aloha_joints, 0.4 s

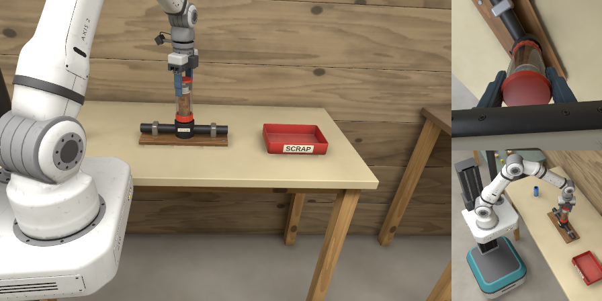R joints -63 29 98 0 54 92, 305 487 180, 0 0 -100, 49 87 0, 56. Torso joints 491. Base. Camera 303 -510 552, 13 85 -52, 99 -12 5
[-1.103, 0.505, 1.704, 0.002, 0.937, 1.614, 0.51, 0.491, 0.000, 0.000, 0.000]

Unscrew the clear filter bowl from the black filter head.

[-1.098, 0.509, 1.697, 0.014, 0.941, 0.646, 0.42, 0.491, 0.000, 0.000, 0.000]
